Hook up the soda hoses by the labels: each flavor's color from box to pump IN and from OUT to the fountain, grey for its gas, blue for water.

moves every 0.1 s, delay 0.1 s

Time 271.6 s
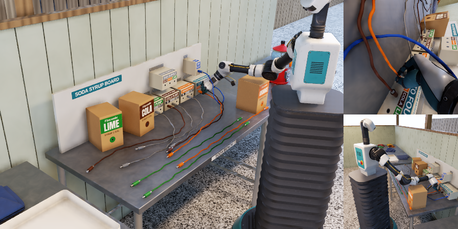C525 R555740844458575551437517424000t517537624i518555626m506545563r490543556l478542550e646680789

hold
hold
R497497502
hold
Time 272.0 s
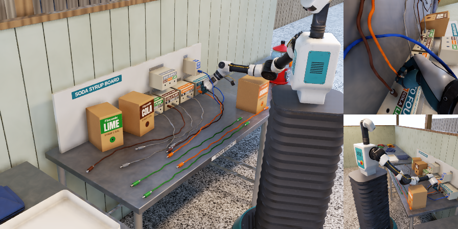C525 R554739844459575551437517424000t517537624i518555626m506545563r490543556l478542550e646680789

R496496503
R494494504
R493494504
R492494505
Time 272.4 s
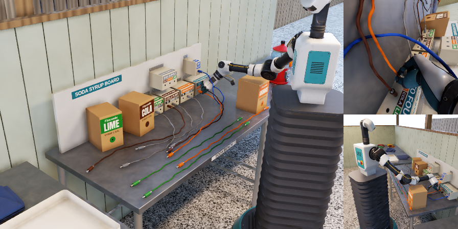C525 R554739844459576551438517424000t518537624i518555626m506545563r490543556l478542550e645679789

R491495507
R490495508
R490495508
R490495509t495512496i500487495
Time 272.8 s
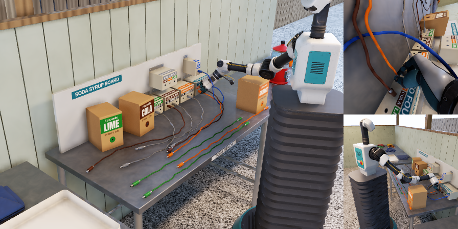C525 R553739845459576550438517424000t521538624i518555626m506545563r490543556l478542550e642678788

Rt495508498i500492497m500499502r500499502l501499502
hold
Rm500499504r500499503l501499503
hold
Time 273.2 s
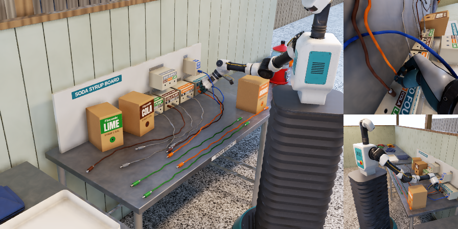C525 R553739845459576550438517423000t521537624i518556626m506544564r490542557l479541552e640677788

hold
R491494510m500500501r500499502l500499501
R490493511
hold
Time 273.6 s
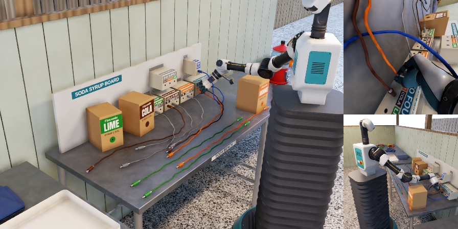C525 R553739845460577550438517423000t521538624i518556626m506544567r490541560l478540554e640677788

R490493511
hold
hold
R497497502m500500501
